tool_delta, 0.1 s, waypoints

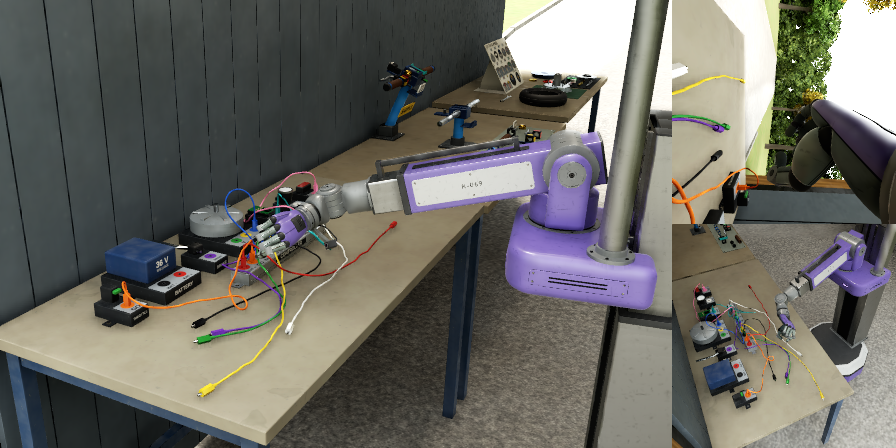R -168 649 1455, -85 50 -14, -2 -29 -96, 11, tips 17 27 104, 17 69 105, 6 36 86, -9 32 78, -18 32 70. Base. Camera 805, 0 37 93, 100 -1 0

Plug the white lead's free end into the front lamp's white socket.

R515506498485505481501t500499499i500500500m500500500r500499499l500500501 B500499500
